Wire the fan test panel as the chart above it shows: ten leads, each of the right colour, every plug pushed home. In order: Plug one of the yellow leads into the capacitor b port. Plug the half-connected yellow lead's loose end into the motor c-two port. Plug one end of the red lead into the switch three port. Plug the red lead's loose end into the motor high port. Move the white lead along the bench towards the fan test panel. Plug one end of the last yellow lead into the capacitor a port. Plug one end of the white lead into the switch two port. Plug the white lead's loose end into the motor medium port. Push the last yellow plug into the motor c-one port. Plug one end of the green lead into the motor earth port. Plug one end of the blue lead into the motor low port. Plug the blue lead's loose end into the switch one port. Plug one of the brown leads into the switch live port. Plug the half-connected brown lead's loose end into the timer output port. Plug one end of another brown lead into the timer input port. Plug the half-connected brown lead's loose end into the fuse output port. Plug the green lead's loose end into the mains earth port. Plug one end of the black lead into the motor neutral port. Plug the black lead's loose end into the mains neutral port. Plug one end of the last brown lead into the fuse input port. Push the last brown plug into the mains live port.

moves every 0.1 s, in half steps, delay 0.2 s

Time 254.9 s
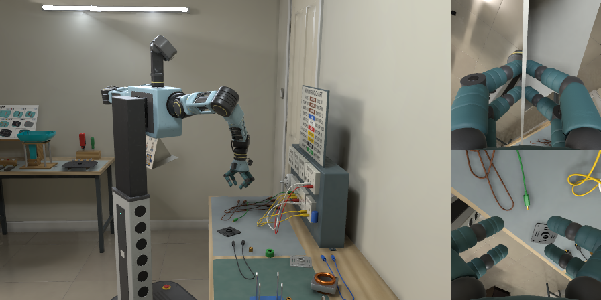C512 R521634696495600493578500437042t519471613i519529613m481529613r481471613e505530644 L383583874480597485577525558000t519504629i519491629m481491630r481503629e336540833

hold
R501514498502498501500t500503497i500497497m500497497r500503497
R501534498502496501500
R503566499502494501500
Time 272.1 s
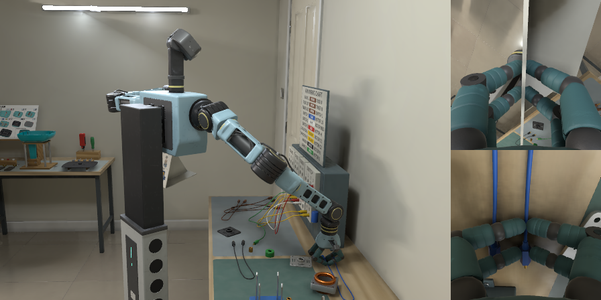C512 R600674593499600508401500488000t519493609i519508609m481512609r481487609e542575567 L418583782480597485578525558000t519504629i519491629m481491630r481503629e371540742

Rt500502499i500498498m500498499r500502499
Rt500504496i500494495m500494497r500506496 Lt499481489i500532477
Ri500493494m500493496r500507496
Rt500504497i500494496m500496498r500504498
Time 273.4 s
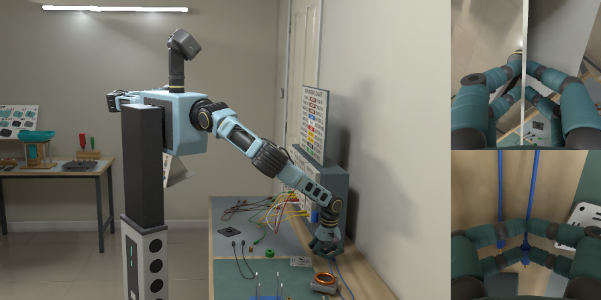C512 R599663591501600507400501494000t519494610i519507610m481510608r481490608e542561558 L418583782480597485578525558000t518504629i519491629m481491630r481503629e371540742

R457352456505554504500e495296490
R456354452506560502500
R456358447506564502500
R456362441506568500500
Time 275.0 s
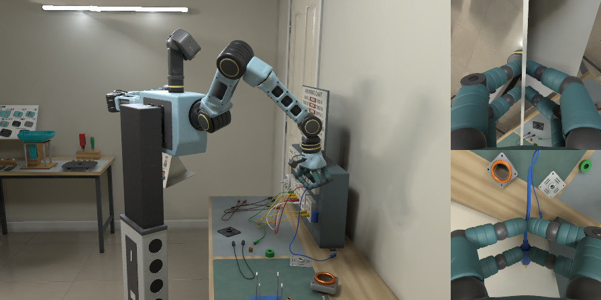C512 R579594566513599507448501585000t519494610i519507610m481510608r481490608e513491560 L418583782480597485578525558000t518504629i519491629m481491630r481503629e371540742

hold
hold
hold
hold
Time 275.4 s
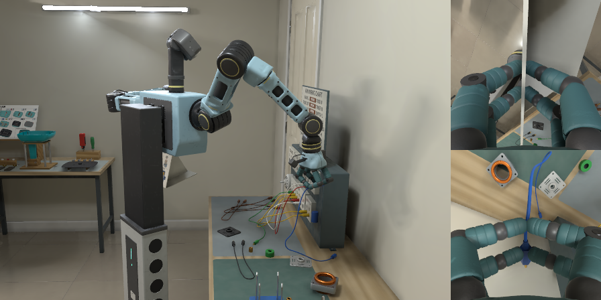C512 R580594566513599507448501585000t519494610i519507610m481510608r481490608e514491560 L418583782480597485578525558000t518504629i519491629m481491630r481503629e371540742

hold
hold
hold
Lt501482489i500532476
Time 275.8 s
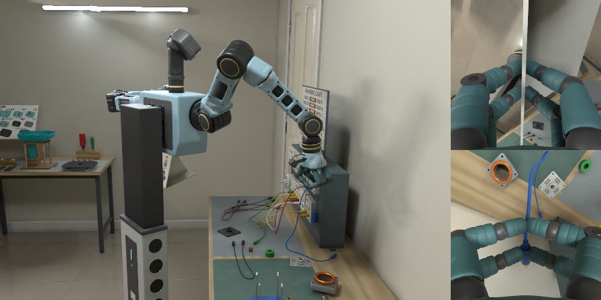C512 R580594566513599507448501585000t519494610i519507610m481510608r481490608e514491560 L418583782480597485578525558000t518504629i519491629m481491630r481503629e371540742

B499504500
B496515500
B491530500
B487542500
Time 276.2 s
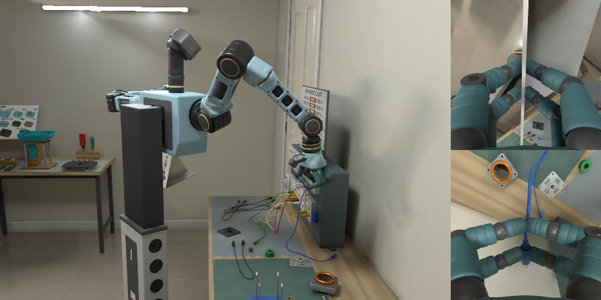C512 R579594566513599507448500585000t519494610i519507610m481510608r481490608e512491562 L418583783480597485578525558000t519504629i519491629m481491630r481503629e369540743

B485550500
B485552500
B486549500
B489540500
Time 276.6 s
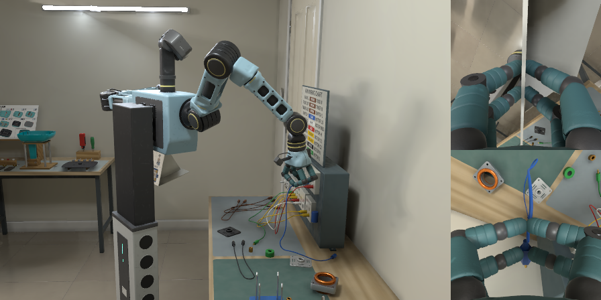C512 R563593578513599507448501585000t519494610i519507610m481510608r481490608e495490574 L401583794480597485578525558000t519504629i519491629m481491630r481503629e353540755

B492527500
B497513500
B503509500
B511518500
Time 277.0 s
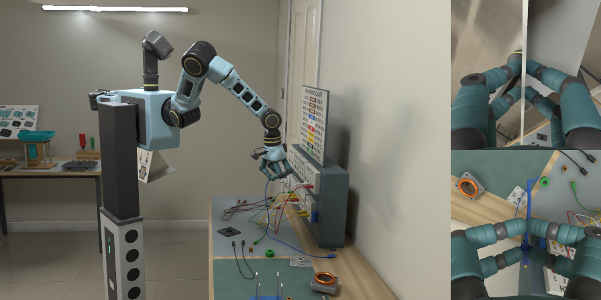C512 R550593588513599507448501585000t519494610i519507610m481510608r481490608e485491581 L389584804480597484578525558000t519504629i519491629m481491630r481503629e343540763

B519532500
B526542499
B528547499
B527547500
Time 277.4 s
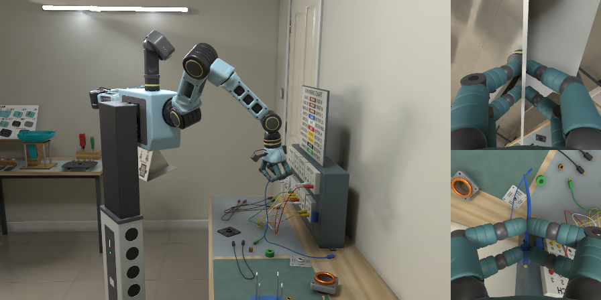C512 R551595595513599508448499585000t519494610i519507610m481510608r481490608e483490595 L389582812480597486578525558000t519504629i519491629m481491630r481503629e341540777

B523540500
B517528500
B509514500
hold
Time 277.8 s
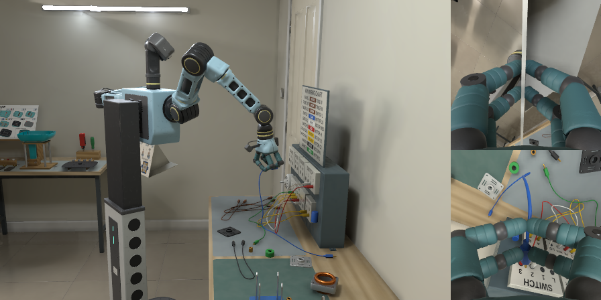C512 R547593621513599506448501585000t519494610i519507610m481510608r481490608e481491614 L386584838480597484578525558000t519504629i519491629m481491630r481503629e339540796

hold
hold
hold
hold
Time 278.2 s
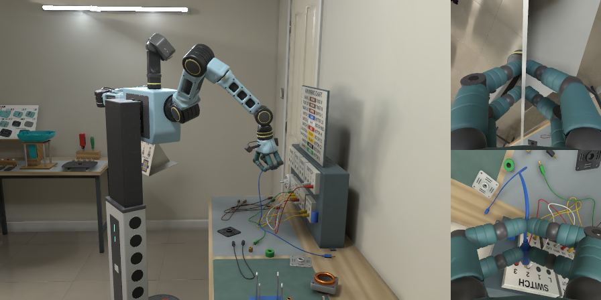C512 R547594620513599508448500585000t519494610i519507610m481510608r481490608e481491615 L386582837480597485578525558000t519504629i519491629m481491630r481503629e339540797

hold
hold
hold
hold
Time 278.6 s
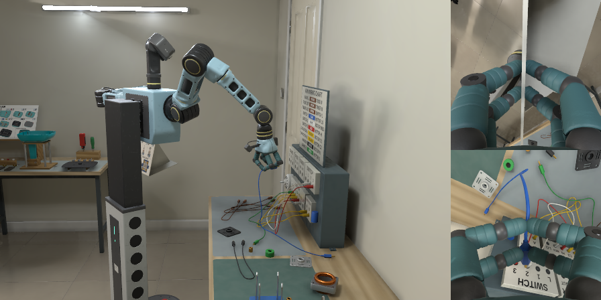C512 R547594622513599507448501585000t519494610i519507610m481510608r481490608e481491615 L386583838480597485578525558000t519504629i519491629m481491630r481503629e339540797

R495500507
R490500520503500499500e491502495
R481498544e482502491
R476488564504500495500e469504486
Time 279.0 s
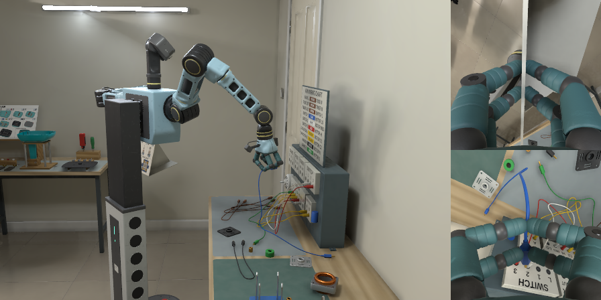C512 R547594622513599507448500585000t519494610i519507610m481510608r481490608e481491616 L386583837480597485578525558000t519504629i519491629m481491630r481503629e339540797

R475458574505498493500e443504481
R477422573508498490500e419518466
R485388558509500488500e404542447
R491368541509500488500e408558442
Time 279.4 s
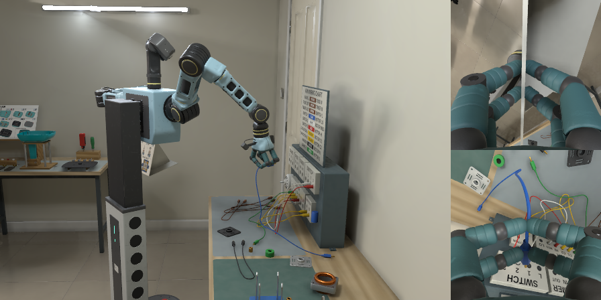C512 R544591632516598509448500585000t519494610i519507610m481510608r481490608e473491613 L386583838480597485578525558000t519504629i519491629m481491630r481503629e339540797

R498366527509500488500e430562448
R502376518508500490500e455560455
R504400512507500494500e477554464
R504426508504500495500e492548469
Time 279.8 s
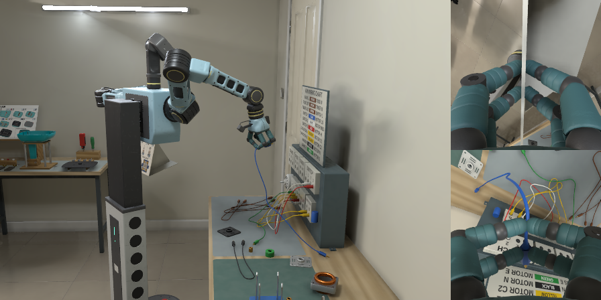C512 R542571639522597513448501585000t519494610i519507610m481510608r481490608e461500605 L386583838480597485578525558000t519504629i519491629m481491630r481503629e339540797

R502454505
R502476501503500499500
hold
hold
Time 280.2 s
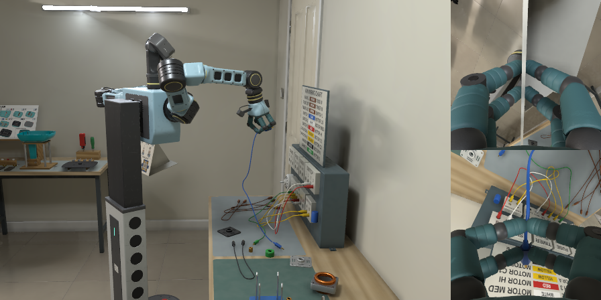C512 R543559641525596515448501585000t519494610i519507610m481510608r481490608e459505601 L386583838480597485578525558000t519504629i519491629m481491630r481503629e339540797

hold
hold
R501496498e504508495
R503490497e507514492
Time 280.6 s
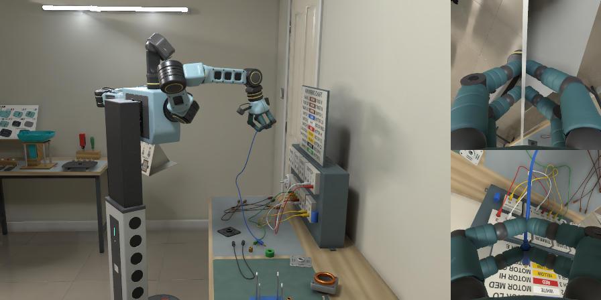C512 R543558641525595516448500585000t519494610i519507610m481510608r481490608e460506601 L386583838480597485578525558000t519504629i519491629m481491630r481503629e339540797

R508482496e511518489
R510476495501500498500e512520490
R512468496e518524485
R517464496501500496500e525532484
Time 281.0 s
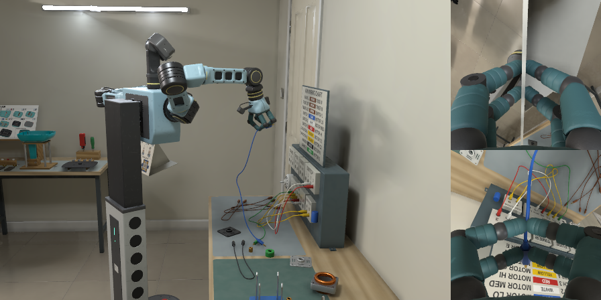C512 R544557641525595516448500585000t519494610i519507610m481510608r481490608e461508600 L386583838480597485578525558000t519504629i519491629m481491630r481503629e339540797

R522460493e534536483
R529460492e542534486
R536462488503500499500
R545462487
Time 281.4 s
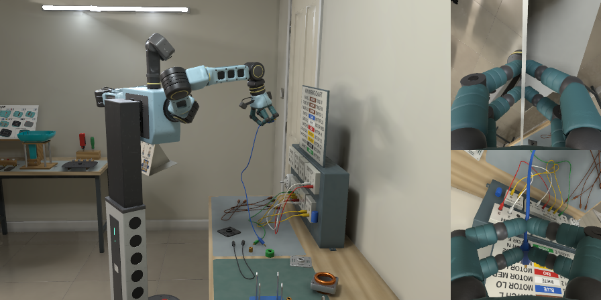C512 R546551640527595516448500585000t519494610i519507610m481510608r481490608e466513597 L386583838480597485578525558000t519504629i519491629m481491630r481503629e339540797

R551464485501500498500
R555464484501500496500
R559470484
R559476484
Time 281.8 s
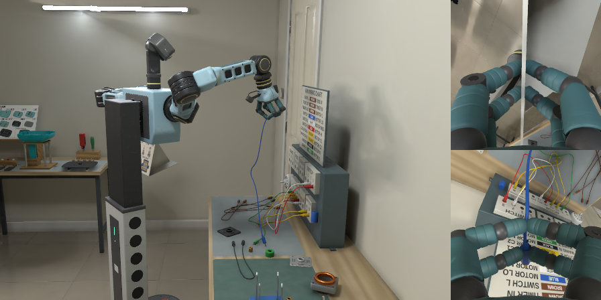C512 R554545638527595517448499585000t519494610i519507610m481510608r481490608e473514597 L386583838480597485578525558000t519504629i519491629m481491630r481503629e339540797

R558488483
R552498485
R548504486
R545506487
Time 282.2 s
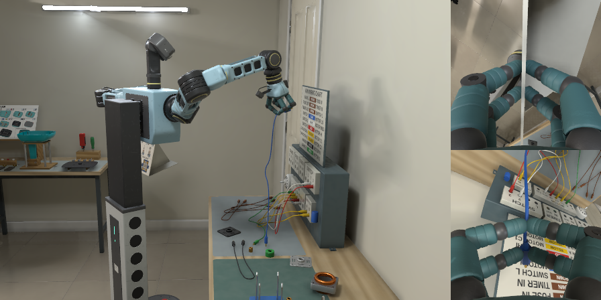C512 R563541636528594518447499585000t519494610i519507610m481510608r481490608e482514599 L386583838480597485578525558000t519504629i519491629m481491630r481503629e339540797

R544506486
R542510486
R535514487
R529520490498500499500
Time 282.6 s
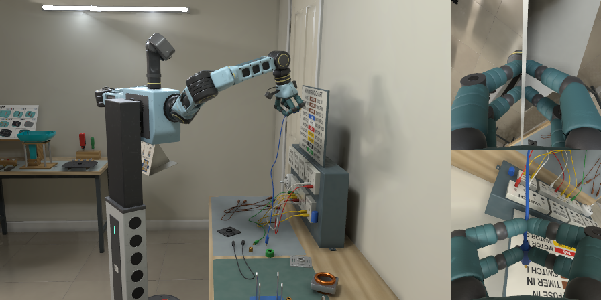C512 R571542634528594518447499585000t519494610i519507610m481510608r481490608e488515601 L386583838480597485578525558000t519504629i519491629m481491630r481503629e339540797

R520522492
R512520496
R506516496500500500500
R501512496
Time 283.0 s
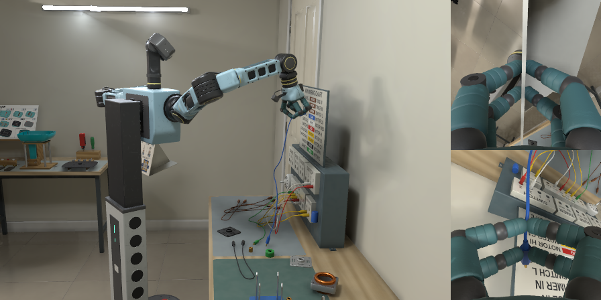C512 R575545633528595517447500585000t519494610i519507610m481510608r481490608e490516602 L386583838480597485578525558000t519504629i519491629m481491630r481503629e339540797

hold
hold
hold
hold
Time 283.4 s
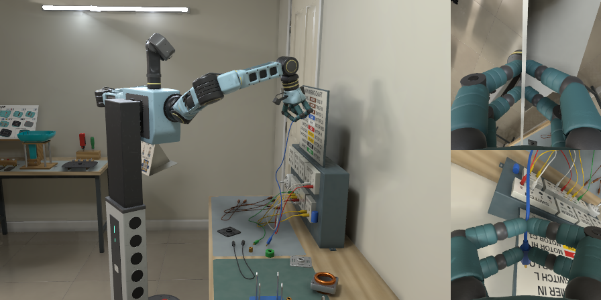C512 R576547633527595517447500585000t519494610i519507610m481510608r481490608e491516601 L386583838480597485578525558000t519504629i519491629m481491630r481503629e339540797

R499490497
R499480497501500498500
R501464498501500496500
R501452498502500494500
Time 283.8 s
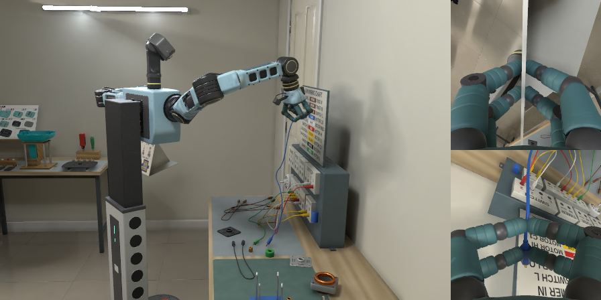C512 R576547633528595517447500585000t519494610i519507610m481510608r481490608e491516602 L386583838480597485578525558000t519504629i519491629m481491630r481503629e339540797

R503438497502500494500e512498507
R504430495503500493500
R508426495505500493500
R514426492505500493500
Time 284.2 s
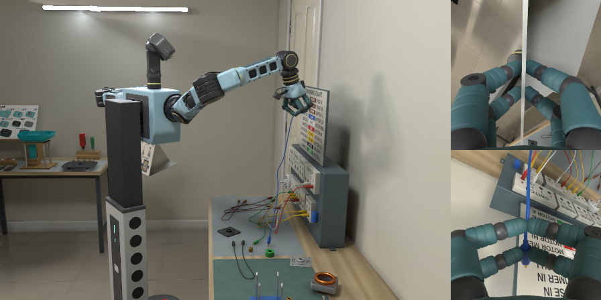C512 R577539632530594518447500585000t519494610i519507610m481510608r481490608e492515603 L386583838480597485578525558000t519504629i519491629m481491630r481503629e339540797

R522430487504500495500
R532438482504500495500
R546456474
R554474469501502496500
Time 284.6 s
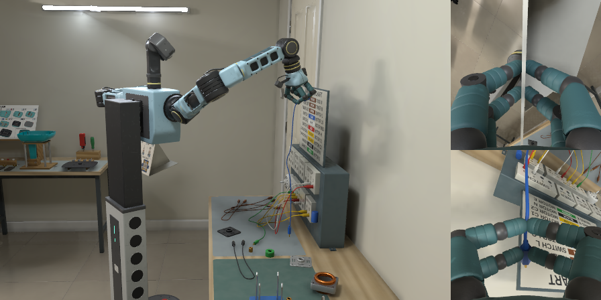C512 R579527631533592520447500585000t519494610i519507610m481510608r481490608e496512606 L386583838480597485578525558000t519504629i519491629m481491630r481503629e339540797

R560496465
R558516464
R547540472498500499500
R531556480497500501500
